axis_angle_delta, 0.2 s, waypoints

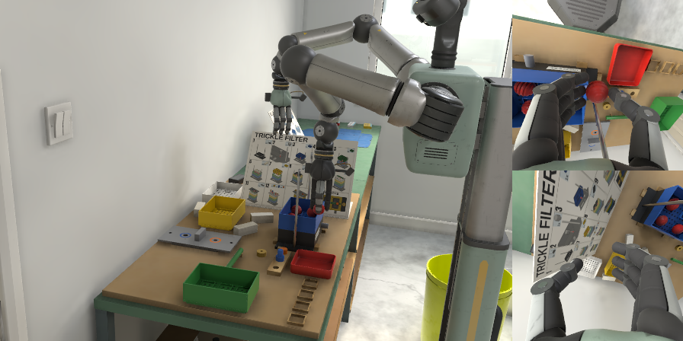R 574 -342 330, -1 -1 -100, -45 89 0, 44, tips 0 -32 145, 23 30 147, 0 30 147, -23 30 147. L 355 -4 172, -2 18 -98, -8 98 18, 34, tips 0 26 145, 23 -22 146, 0 -26 147, -23 -25 147. Base. Camera 151 1503 739, 25 -92 -29, -96 -28 4

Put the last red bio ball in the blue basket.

right position: 0.0 0.0 0.0; gripper: 4.4; thumb: 0.0 0.0 0.0; index: 0.0 0.0 0.0; middle: 0.0 0.0 0.0; ring: 0.0 0.1 0.0
left position: 3.1 -4.1 -0.1; rotation: 0.84 -0.28 0.46 1.1; gripper: 3.0; thumb: 0.0 -0.1 0.0; index: 0.0 0.0 0.0; middle: 0.0 0.3 0.0; ring: 0.0 0.1 0.0
base: 0.0 0.0 0.0
